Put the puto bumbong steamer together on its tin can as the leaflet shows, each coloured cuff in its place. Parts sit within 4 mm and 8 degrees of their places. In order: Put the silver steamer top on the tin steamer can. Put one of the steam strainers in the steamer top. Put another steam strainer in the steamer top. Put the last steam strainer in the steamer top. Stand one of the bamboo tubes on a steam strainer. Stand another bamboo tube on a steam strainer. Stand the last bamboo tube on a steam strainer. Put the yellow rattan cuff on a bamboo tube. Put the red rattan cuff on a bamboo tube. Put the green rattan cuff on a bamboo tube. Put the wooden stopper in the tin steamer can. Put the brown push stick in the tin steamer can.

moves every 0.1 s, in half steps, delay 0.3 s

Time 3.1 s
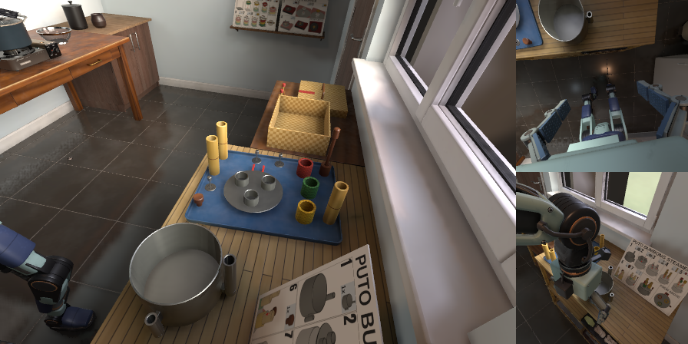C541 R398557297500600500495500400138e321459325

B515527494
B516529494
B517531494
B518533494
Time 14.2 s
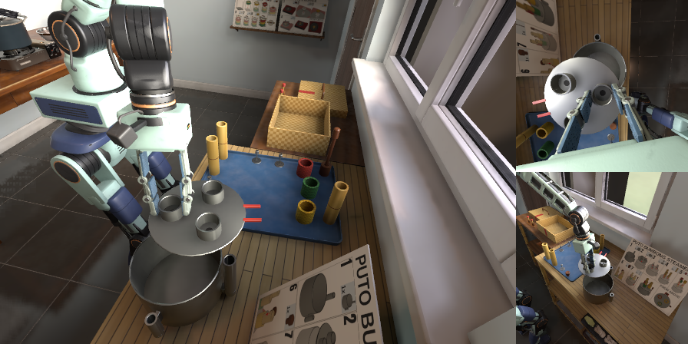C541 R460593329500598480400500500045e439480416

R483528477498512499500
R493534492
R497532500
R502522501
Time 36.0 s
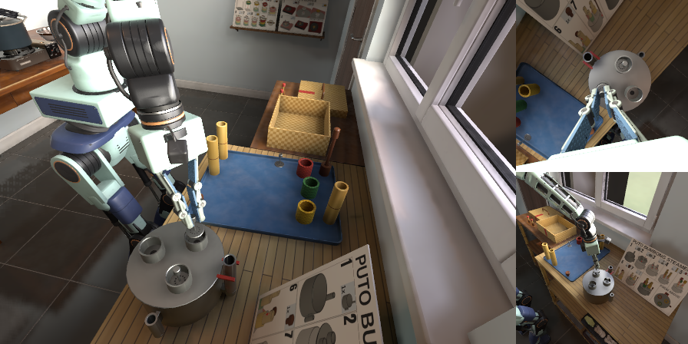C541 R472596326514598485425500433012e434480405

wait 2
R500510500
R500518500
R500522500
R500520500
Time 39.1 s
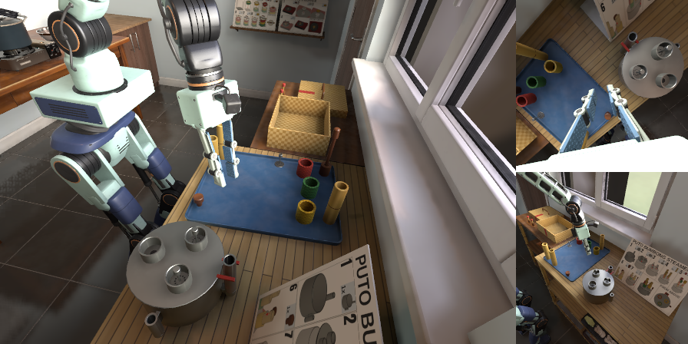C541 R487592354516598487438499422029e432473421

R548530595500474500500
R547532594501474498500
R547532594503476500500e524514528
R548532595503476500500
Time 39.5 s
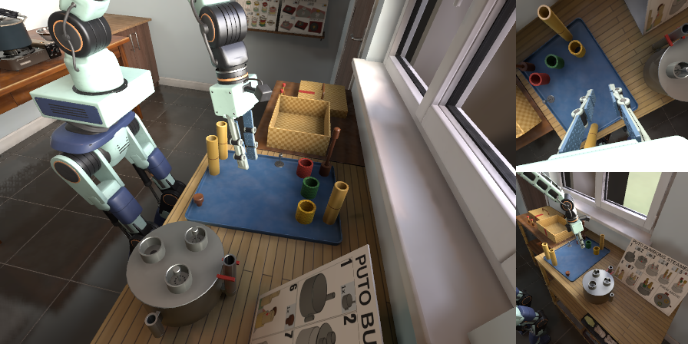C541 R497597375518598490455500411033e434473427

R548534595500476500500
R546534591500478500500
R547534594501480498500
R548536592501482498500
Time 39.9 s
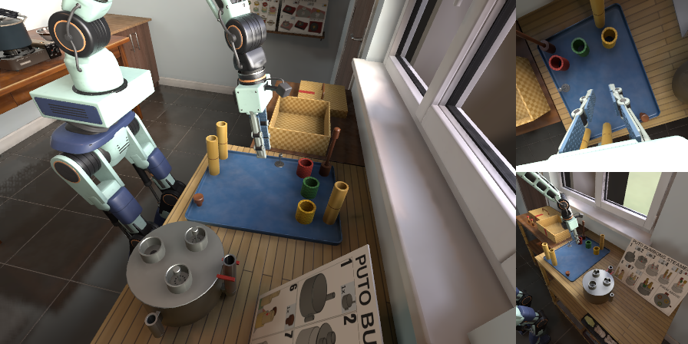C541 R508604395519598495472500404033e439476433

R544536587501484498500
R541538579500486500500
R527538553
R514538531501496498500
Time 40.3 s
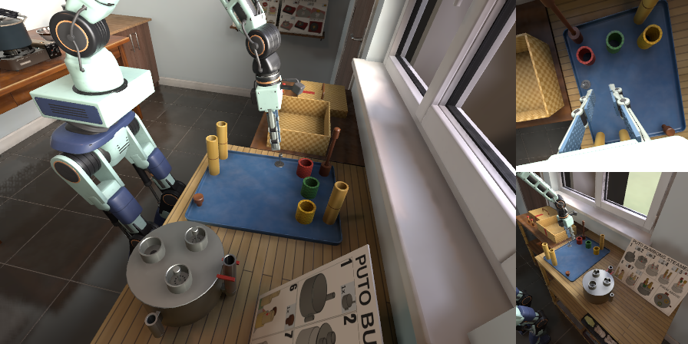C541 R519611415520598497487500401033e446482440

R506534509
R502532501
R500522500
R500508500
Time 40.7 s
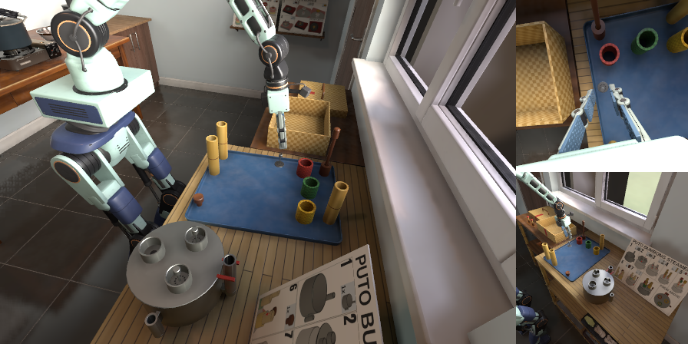C541 R525620427520598499494500400033e452489444

hold
hold
hold
R498520499
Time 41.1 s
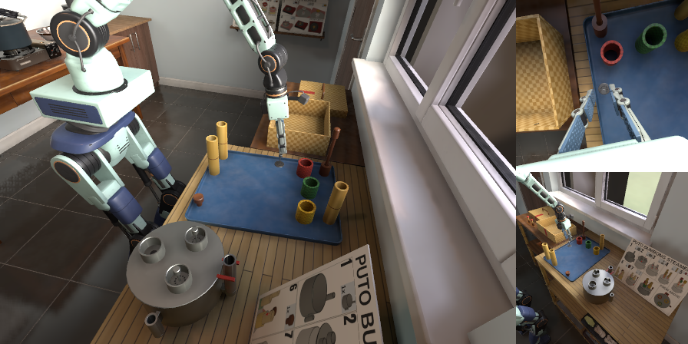C541 R525624427520598499494500400033e454491444

R498538496
R498542496
R500534500498500499500
R500520500
hold
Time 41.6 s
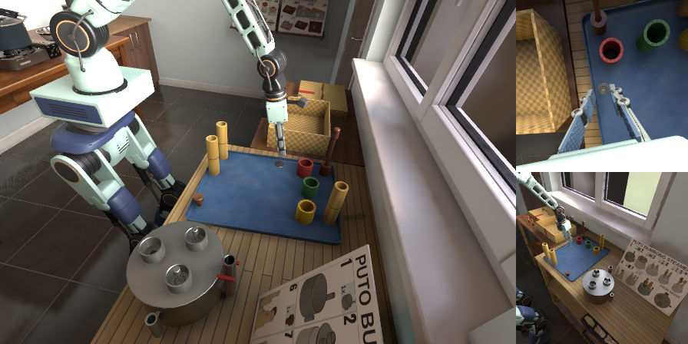C541 R525628427520598499494500400033e456493443

hold
R500500500500500500467
hold
hold
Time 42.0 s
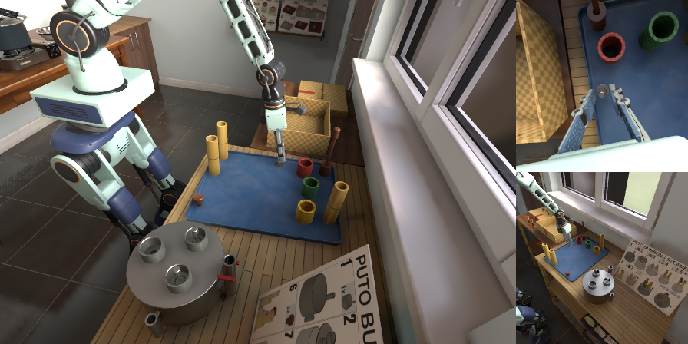C541 R525633427521598498494499400033e458496442

hold
hold
hold
R500496500
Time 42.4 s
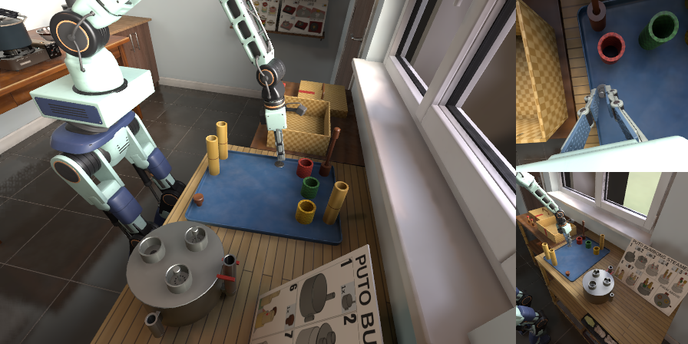C541 R525633427521598498494499400012e458496442

R500482500
R500468500
R499460502
R499462502
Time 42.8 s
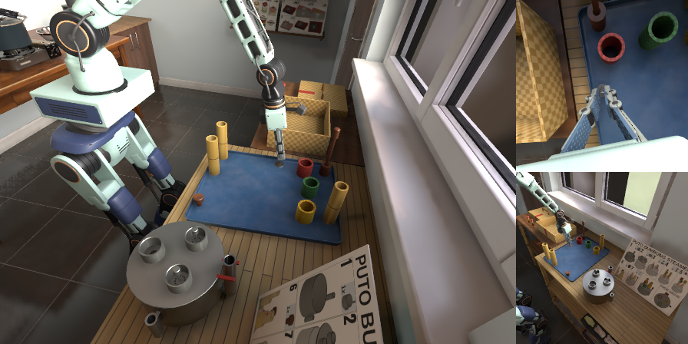C541 R525633427521598498494499400012e458496442

R500476500
hold
hold
hold
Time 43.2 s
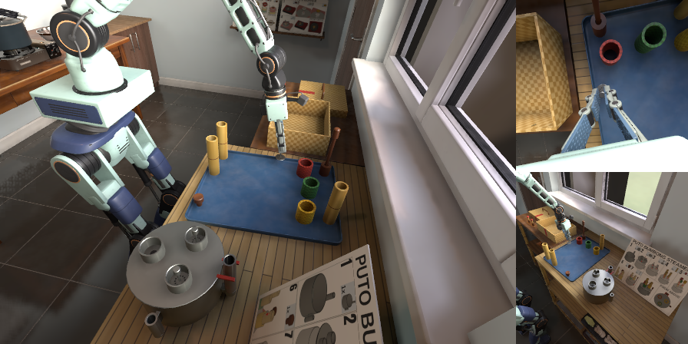C541 R525625427521598498494500400012e454491443

R486494479500504500500
R470484454500508500500
R455476433500510500500e475470471
R447472422502514501500e471466468
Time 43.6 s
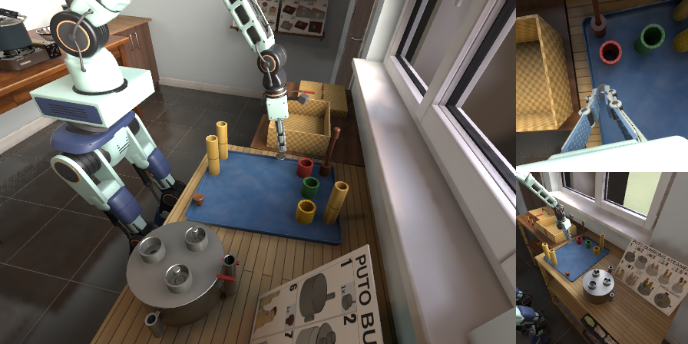C541 R525624427521598498494499400012e454491444

R445470418502518501500
R444470415500518500500
R442470411499520502500
R443470413499522502500
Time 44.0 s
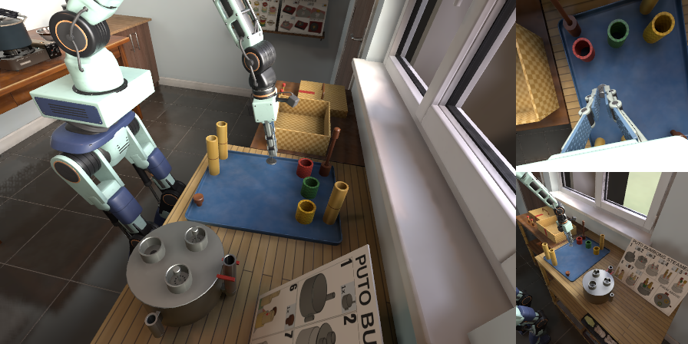C541 R514619412521598497485500401012e449485438

R443470416499524502500
R444470415499526502500
R444470415502526501500
R444472415502526501500
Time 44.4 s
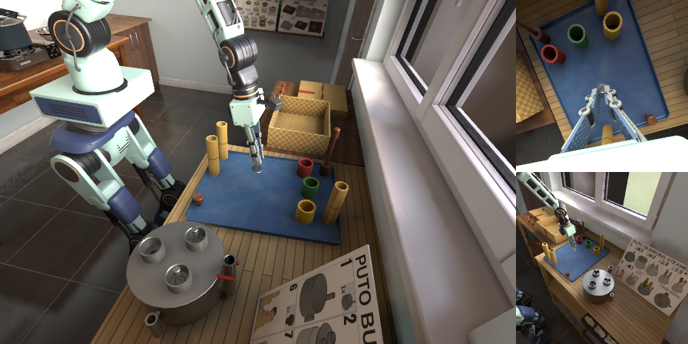C541 R502612393520598494469500405012e441478430

R443472413499526502500
R444470415499526502500
R444470415499526502500
R443470413500526500500
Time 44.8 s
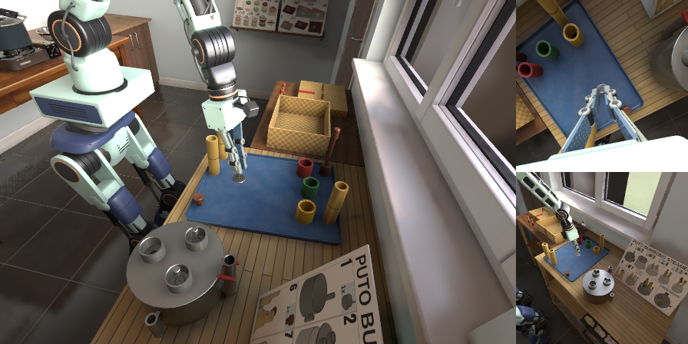C541 R489606375518598491451501413012e434474424

R444472415500526500500
R443472413500524500500e492500481
R444474415499522502500e495504481
R444472415499522502500e492504474
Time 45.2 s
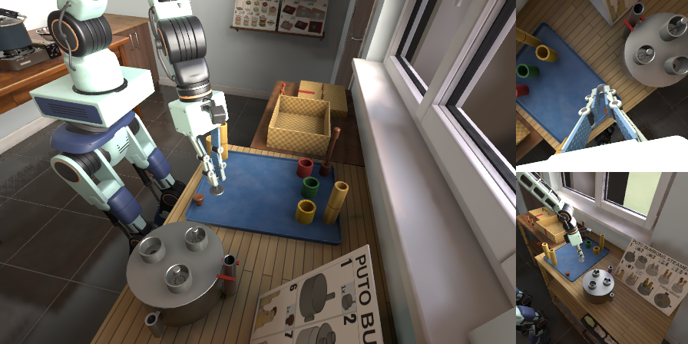C541 R477599357516598487435501424012e430472419

R441474412499522502500e493504470
R442476415498518499500e493506467
R443480416498516499500
R450486427500512500500
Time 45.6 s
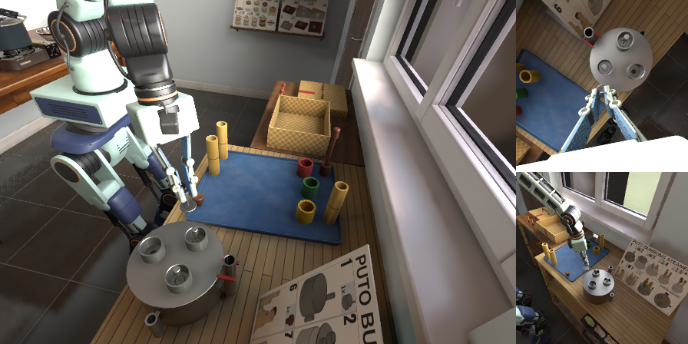C541 R464593338513598485423500436012e427472414

R468502450499508502500
R483518472
R493528490497502500500
R498528496
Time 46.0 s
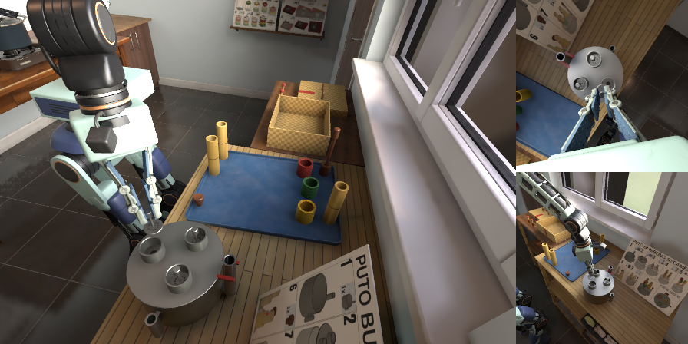C541 R453590321512598484417501445012e426474406

R502520501
R502510501
hold
hold
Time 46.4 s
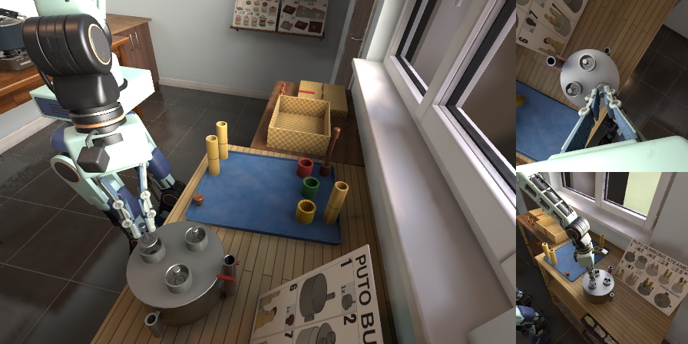C541 R451595319511598482416500446012e427477402

R500500500
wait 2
R499510502
R499520502501500498500
R500522500
R501520498
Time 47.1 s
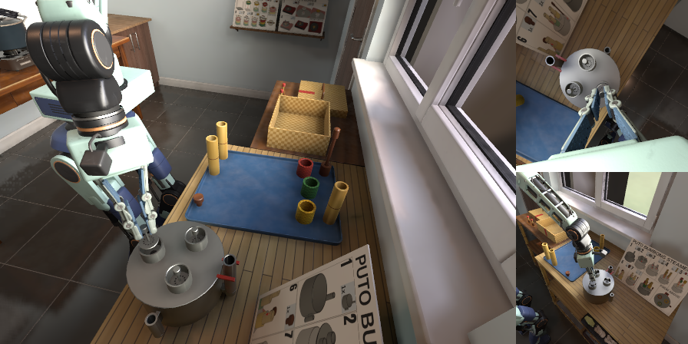C541 R451596319511598482416500446012e428477402

R502524501
R500528500
R500530500
R500526500
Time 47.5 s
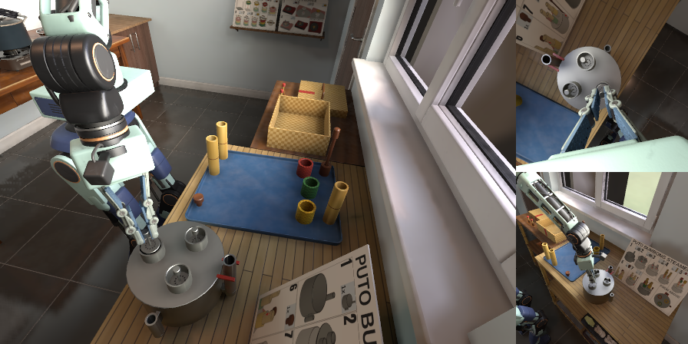C541 R451600319512598483416501446012e428479399

R500516500
hold
hold
R500504500500500500514
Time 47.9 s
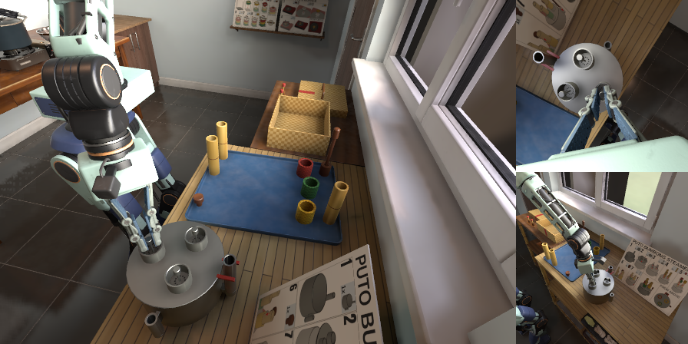C541 R451606319512598483416501446012e429481397

hold
R500504500
hold
R502486504
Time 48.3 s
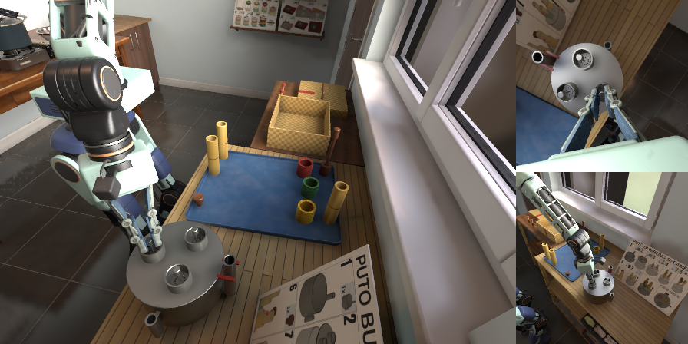C541 R451607319512598482416501446017e429481397

R503460510502498501500
R504438528502496501500
R507428553500492500500
R515434579502486501500
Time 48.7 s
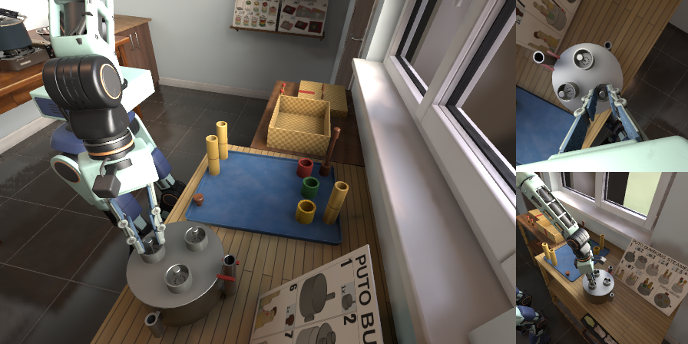C541 R452605320512598483416501446026e429481397

R517452596502480504500
R520472603502476504528
R519484607503474502500
R518492612505472504500
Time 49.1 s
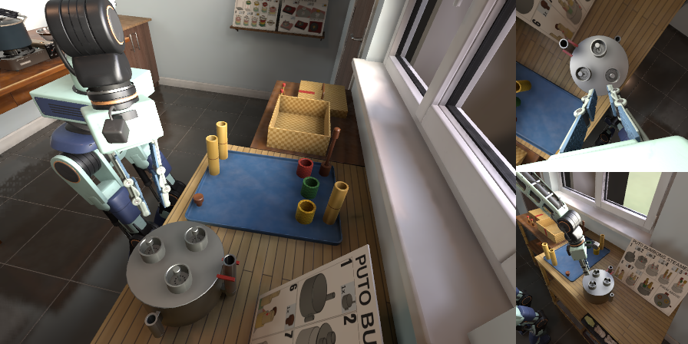C541 R454590333513598484421501439026e423471409

R518500612505468504500
R521504611504466505500
R519506610504468505500
R520508609505468504500
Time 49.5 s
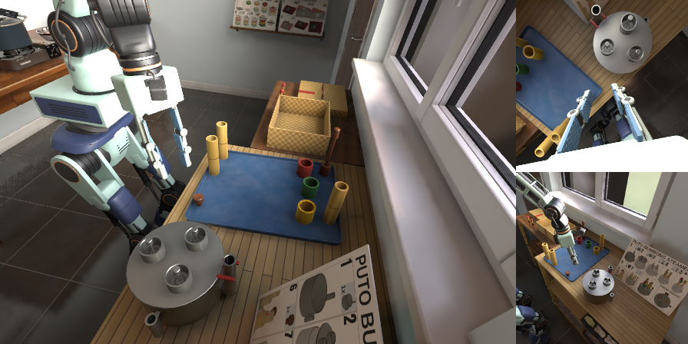C541 R458587357513598488435500424051e414464422

R520510609505468504500
R519512610504470505500
R518512612502474504500
R517514609503476502500
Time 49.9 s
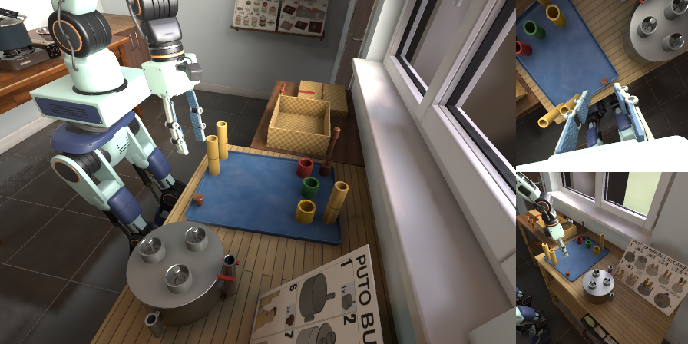C541 R462589380513599493455500411054e407461429

R518516599503480502500
R515522582502486501500
R510530550502492501500
R503534525e532508511
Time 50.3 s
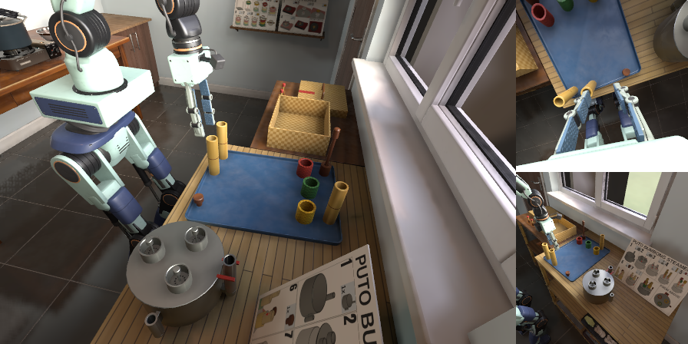C541 R466592404511599497473500404054e404460434

R502536507
R502528501
R498516499
hold
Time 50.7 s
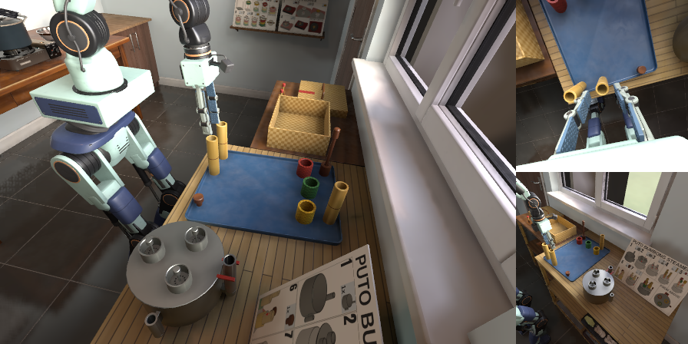C541 R468598413510599497479499402054e409461437

hold
hold
hold
R500518500
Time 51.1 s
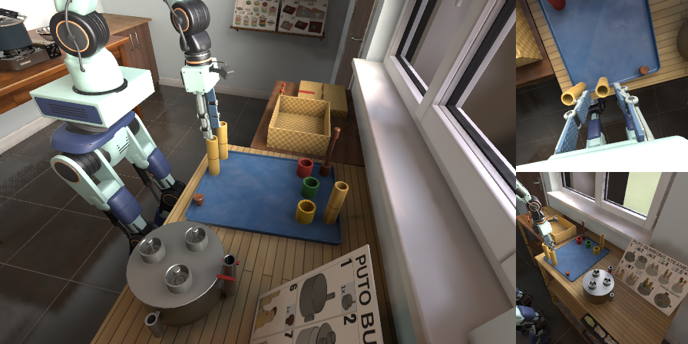C541 R468601413510599498478500402054e413462437

R500536500
R500546500
R502542501
R500538500
R500532500
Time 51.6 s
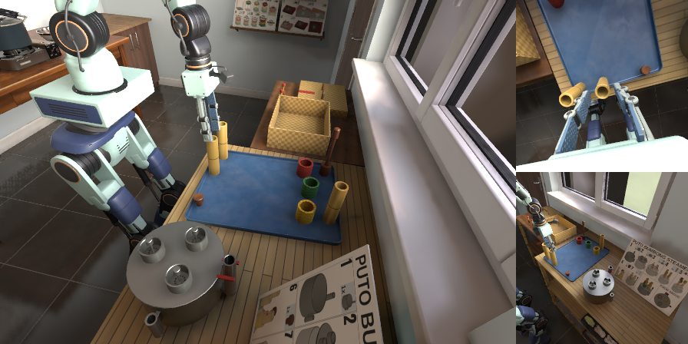C541 R468605413510599498478500402054e416463436

R500518500501500498500
hold
hold
R500498500500500500460
